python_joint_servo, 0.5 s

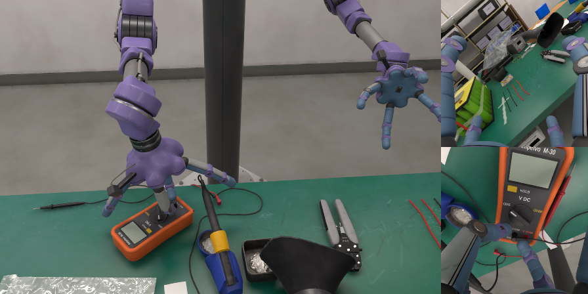R joints 39 10 59 60 -122 -135, 694 -314 63, 1 18 -98, -99 11 1, 23, tips 0 -20 179, 145 0 158, -3 23 180, -146 0 157. L joints -14 31 98 132 -27 7, 625 316 156, 89 -46 -7, -45 -88 13, 195, tips 0 110 179, 110 0 179, 0 -110 179, -110 0 179. Camera 1329 -363 723, -76 20 -62, 25 97 0
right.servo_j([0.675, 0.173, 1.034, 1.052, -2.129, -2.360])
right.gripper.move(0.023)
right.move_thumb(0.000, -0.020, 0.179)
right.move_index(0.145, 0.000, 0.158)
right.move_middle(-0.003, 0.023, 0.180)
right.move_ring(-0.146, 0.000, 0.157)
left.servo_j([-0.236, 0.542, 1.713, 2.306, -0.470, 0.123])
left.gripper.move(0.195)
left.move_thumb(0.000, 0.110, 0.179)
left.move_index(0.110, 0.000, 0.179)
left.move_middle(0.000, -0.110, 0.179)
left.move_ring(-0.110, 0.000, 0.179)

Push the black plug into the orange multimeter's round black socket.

right.servo_j([0.633, 0.180, 1.095, 1.088, -2.117, -2.295])
right.gripper.move(0.008)
right.move_thumb(0.000, -0.014, 0.176)
right.move_index(0.141, 0.000, 0.161)
right.move_middle(0.001, 0.011, 0.175)
right.move_ring(-0.143, 0.000, 0.160)
left.servo_j([-0.237, 0.542, 1.713, 2.307, -0.469, 0.122])
